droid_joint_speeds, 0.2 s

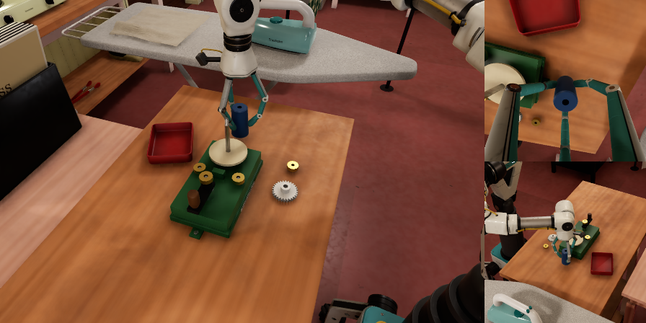R joints 108 44 -101 87 -83 87 -38, 598 -189 64, -1 0 -100, -17 -99 0, 37, tips 0 -25 198, 22 13 199, -22 12 199. Torso joints 244. Camera 286 424 598, 32 -64 -70, -90 -44 -1

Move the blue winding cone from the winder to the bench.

[-0.09, 0.00, -0.04, 0.02, -0.09, -0.10, 0.18, 0.87, 0.000, 0.000, 0.000, 0.000, 0.000, 0.000, 0.000, 0.000, 0.000, 0.000]
